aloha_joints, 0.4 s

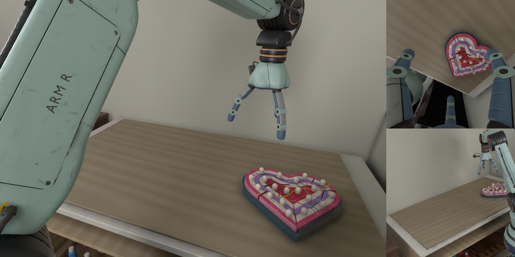R joints 102 30 76 11 76 55, -103 -550 243, 0 0 -100, -94 -35 0, 142, tips 0 -82 146, 71 41 146, -71 41 146. Torso joints 163. Base. Camera -280 -14 452, 55 -73 -40, -79 -61 2
[1.780, 0.518, 1.333, 0.200, 1.333, 0.953, 1.00, 0.000, -0.082, 0.146, 0.071, 0.041, 0.146, -0.071, 0.041, 0.146, 0.163, 0.000, 0.000, 0.000]

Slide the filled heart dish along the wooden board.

[1.941, 0.611, 1.232, 0.182, 1.376, 0.801, 1.00, 0.000, -0.083, 0.146, 0.071, 0.041, 0.147, -0.071, 0.041, 0.146, 0.163, 0.000, 0.000, 0.000]
